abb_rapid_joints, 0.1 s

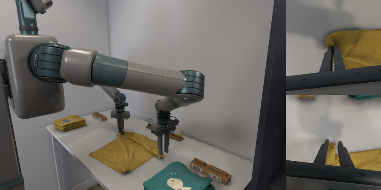R joints 77 42 -110 101 -106 64 -16, 565 -248 56, 0 0 -100, -99 17 0, 29. L joints 83 28 -125 93 -100 53 -79, 580 177 20, 0 0 -100, 50 -87 0, 6. Torso joints 841. Base. Camera -114 -859 582, 64 73 -22, 75 -66 -2
T_ROB_R: MoveAbsJ [77.2,42.0,-109.7,100.5,-106.4,64.3,-16.4], vmax, fine, tool0;
T_ROB_R: g_MoveTo 28.9;
T_ROB_L: MoveAbsJ [83.0,27.7,-124.8,92.7,-100.2,52.7,-79.4], vmax, fine, tool0;
T_ROB_L: g_MoveTo 5.8;
Set_torso [841.0];
Set_base [0.0,0.0,0.0];

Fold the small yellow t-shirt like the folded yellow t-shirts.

T_ROB_R: MoveAbsJ [77.5,42.1,-109.7,101.0,-106.4,64.5,-17.0], vmax, fine, tool0;
T_ROB_L: g_MoveTo 7.0;
Set_base [0.0,0.1,0.0];
